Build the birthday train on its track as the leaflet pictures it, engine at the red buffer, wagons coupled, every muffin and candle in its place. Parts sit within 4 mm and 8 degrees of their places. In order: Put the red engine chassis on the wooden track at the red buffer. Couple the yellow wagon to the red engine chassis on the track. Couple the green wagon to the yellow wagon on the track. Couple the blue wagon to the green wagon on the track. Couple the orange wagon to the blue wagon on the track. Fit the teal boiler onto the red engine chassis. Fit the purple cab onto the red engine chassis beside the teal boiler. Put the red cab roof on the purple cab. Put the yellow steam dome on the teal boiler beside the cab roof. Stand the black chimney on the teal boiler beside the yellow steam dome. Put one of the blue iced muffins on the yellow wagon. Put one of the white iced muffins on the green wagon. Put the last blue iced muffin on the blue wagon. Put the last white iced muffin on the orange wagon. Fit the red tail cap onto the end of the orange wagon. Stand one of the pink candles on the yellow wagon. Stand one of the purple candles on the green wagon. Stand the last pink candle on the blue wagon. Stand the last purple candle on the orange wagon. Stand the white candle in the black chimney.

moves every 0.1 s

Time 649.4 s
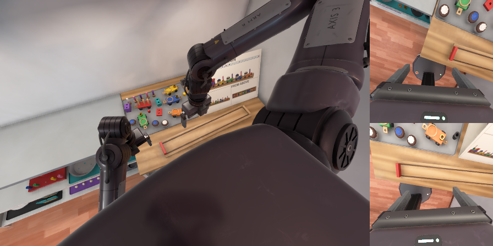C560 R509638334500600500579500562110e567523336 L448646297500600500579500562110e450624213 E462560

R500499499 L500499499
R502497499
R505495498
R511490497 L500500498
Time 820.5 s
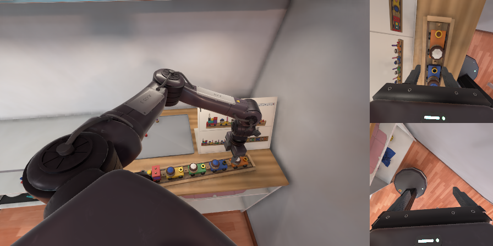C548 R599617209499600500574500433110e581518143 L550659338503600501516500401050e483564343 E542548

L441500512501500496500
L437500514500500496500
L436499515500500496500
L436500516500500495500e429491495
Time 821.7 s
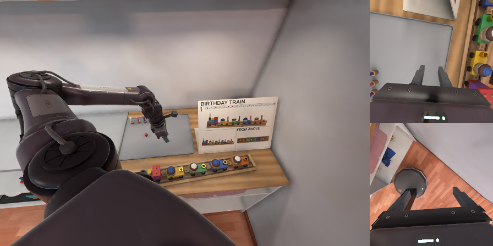C548 R600616210500600500574500433110e582518143 L470659366522597504517500401035e405556324 E542548

L442501530501500495500
L444507530501500495500
L447514530501500496500
L455522526501500497500
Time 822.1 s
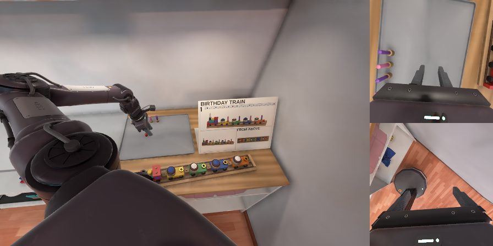C548 R600616210500600500574500433110e582519143 L446664379529596504517500401035e400554319 E542548

L465526521501499498500
L477521513501499499500
L488513507
L496505502
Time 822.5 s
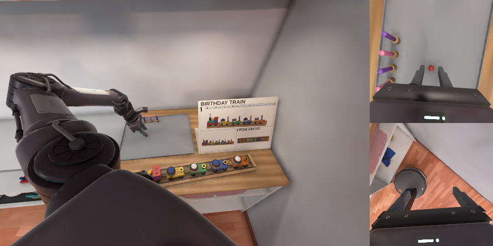C548 R600616209500600500574500433110e582519143 L437672385531595505517500402035e404556323 E542548

L499501499
hold
hold
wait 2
L501499498
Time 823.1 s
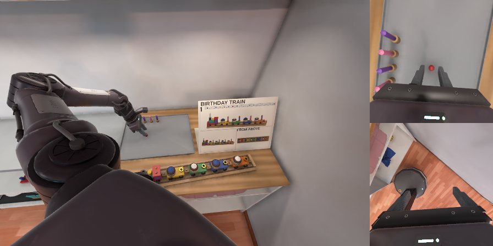C548 R600616210500600500574500433110e582518143 L437672385530595505518500402035e404556323 E542548

L502498498
hold
hold
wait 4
L500502499
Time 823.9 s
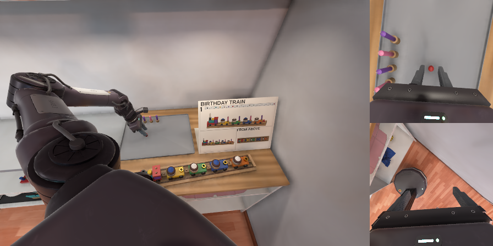C548 R600616210500600500574500433110e582519143 L438672385530595506518500402035e404556323 E542548

L500505499
L500510499500501499500
L500512499
L500510499500500500500
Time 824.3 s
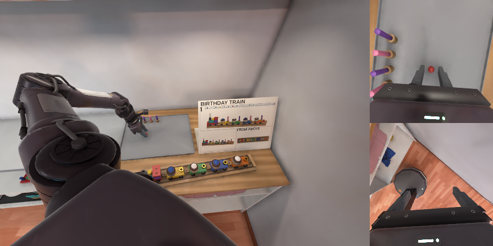C548 R600616210500600500574500433110e582519143 L438676384531595505517500401035e406557325 E542548

L500507499
hold
hold
hold
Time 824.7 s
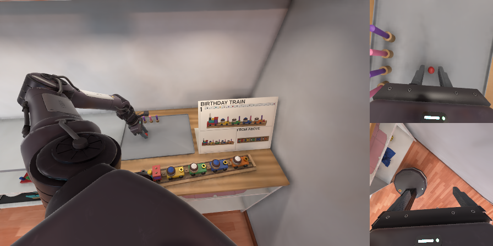C548 R600616210500600500574500433110e582519143 L438678384531595505517500401035e407558326 E542548

L500499499500500500465
hold
hold
hold
hold
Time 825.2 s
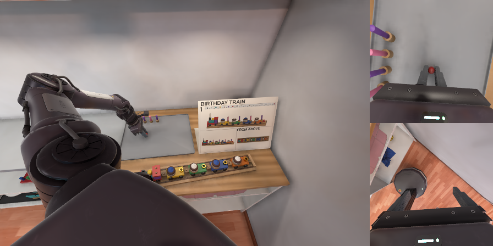C548 R600616210500600500574500433110e582519143 L438678384531595505517499401016e407558326 E542548

hold
hold
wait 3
L505492496
L513483492
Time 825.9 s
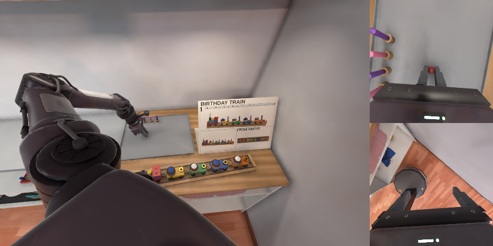C548 R600616209500600500574500433110e582518143 L439676383531595505517500401016e407558326 E542548

L525470486
L536461480
L547460475
L555466472
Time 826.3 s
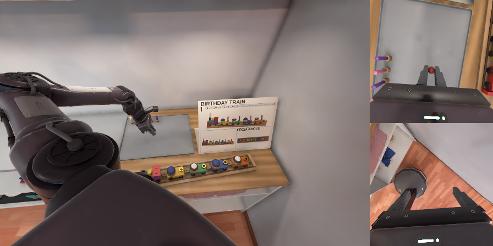C548 R600616210500600500574500433110e582519143 L457661375531595505517500401016e401554319 E542548

L560478472
L561489474
L561496475
L560499475
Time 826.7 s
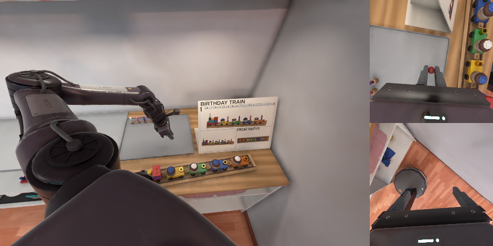C548 R600616210500600500574500433110e582519143 L483656364530595505517500401016e405555324 E542548

Re502500500 L561499476e531505528
L561499477e537503530
L561498480e545504530
L561501478e549507528
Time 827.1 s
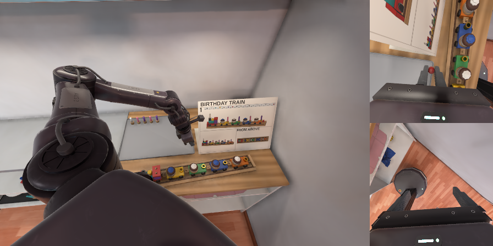C548 R600617210500600500574500433110e582519143 L511657354530595505517500401016e420558337 E542548

L562499481e555506525
L562499482e557508520
L562499484e560508515
L563499484e562507510
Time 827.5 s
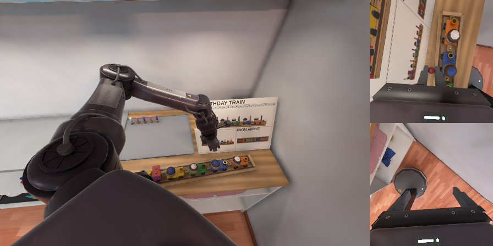C548 R600617209500600500574500433110e582519143 L535657348530595505517499401016e445561346 E542548

L563498486e563507504
L563499487e564506498
L562499488
L560499489
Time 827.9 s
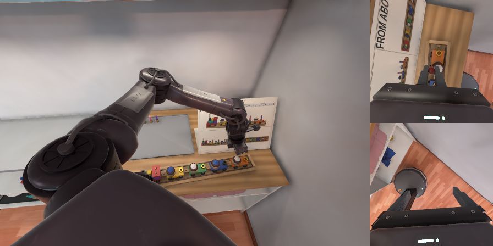C548 R600617209500600500574500433110e581519143 L566657342530595505517499401016e472564345 E542548

L551503492501500499500
L539509494
L524517497
L511522499
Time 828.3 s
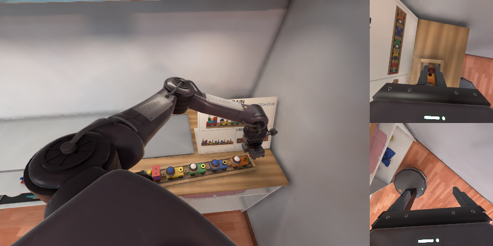C548 R599617209500600500574500433110e581519143 L582663340531595505517500401016e490568339 E542548

L503520500
L499513501
L498506500
hold
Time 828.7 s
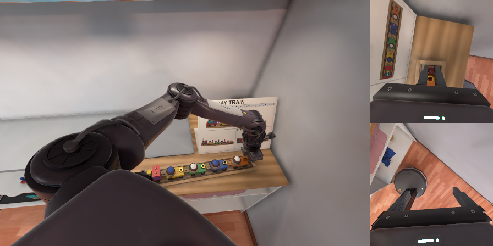C548 R599617209500600500574500433110e581519143 L583668339531595505517500401016e492572337 E542548

hold
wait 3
L498499501
L497499501
hold
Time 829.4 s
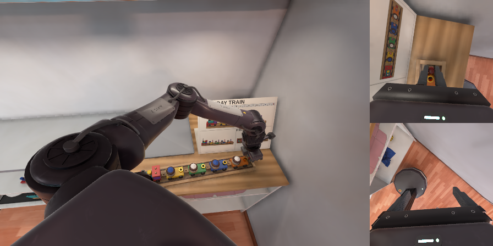C548 R599617209500600500574500433110e581519143 L582668340531595505517500401016e492572337 E542548

hold
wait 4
L498500500
L498502500500500501500e504497498
L498504500
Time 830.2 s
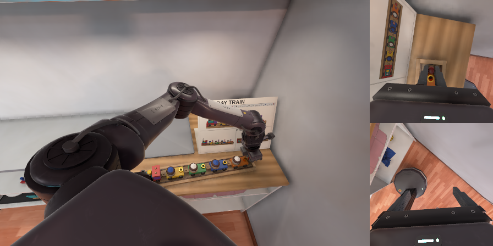C548 R599616209500600500574500433110e581519143 L582669340530595505517500401016e492571337 E542548

L499503500
L499504500
L499504500
L498504499
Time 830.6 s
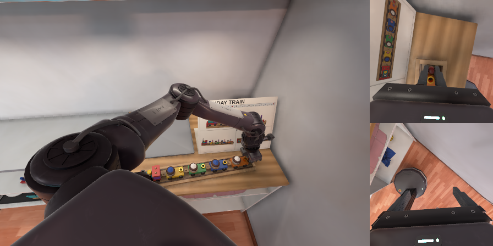C548 R599616209500600500574500433110e581519143 L582671340530595505517500401016e493572336 E542548

L498504499
L498504500
L499504500
L499503500
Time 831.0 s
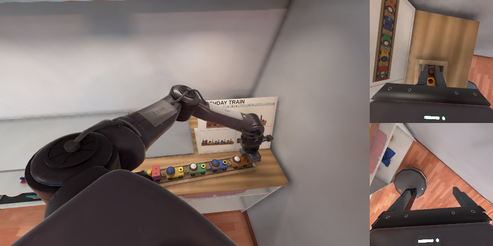C548 R599616209500600500574500433110e581519143 L582673340530595505517500401016e494573336 E542548

hold
hold
hold
L498499500500500500513
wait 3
